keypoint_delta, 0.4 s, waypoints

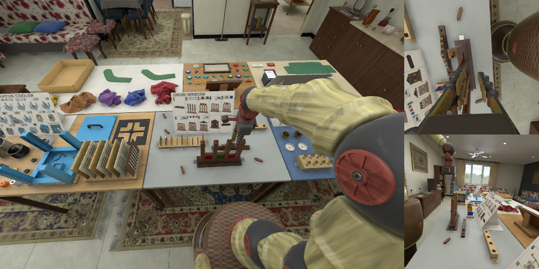R 170 627 403, -1 100 1, -3 1 -100, 28. Base. Camera 915, 0 81 58, 100 0 0

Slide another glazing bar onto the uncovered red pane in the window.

R589572484512500496496499498 B500500500
